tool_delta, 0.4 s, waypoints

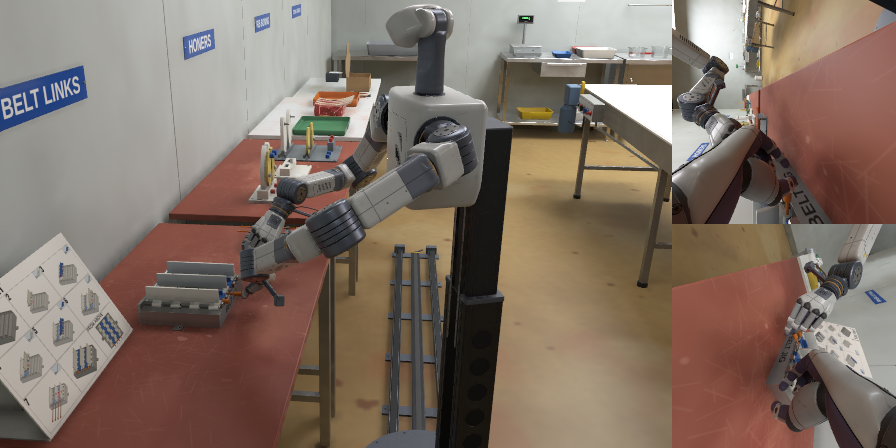R -229 773 1739, -51 86 6, -12 0 -99, 7, tips 15 31 124, 15 63 125, 6 43 74, -10 41 66, -22 39 59. L -233 799 1570, -56 73 39, -56 1 -83, 4, tips 16 -33 124, 15 -61 125, 6 -43 74, -10 -40 66, -21 -39 59. Base. Camera 848, 0 36 93, 100 0 0

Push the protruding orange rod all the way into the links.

R493395508500499499501t500500500i500500500m500500500r500500500l501500500 L482514515499499500508t493508501i500500500m500500500r500500500l500500501 B500500500
